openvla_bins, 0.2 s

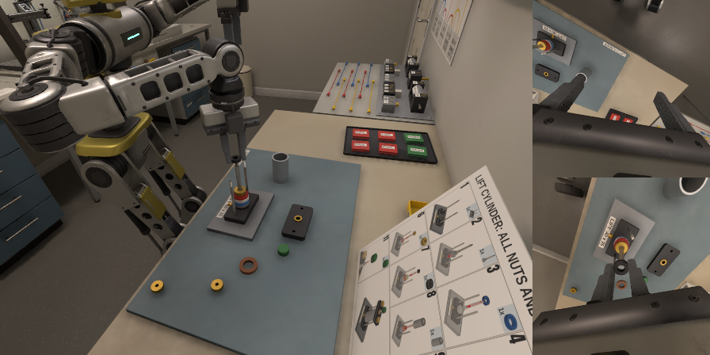R -70 -49 631, 4 80 60, 93 -25 26, 23. L -86 -359 763, 5 80 60, 7 -60 80, 110. Base. Camera 526, -5 -80 -60

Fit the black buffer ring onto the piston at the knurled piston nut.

129 133 132 128 128 128 0 128 128 128 128 128 128 255 128 128 128
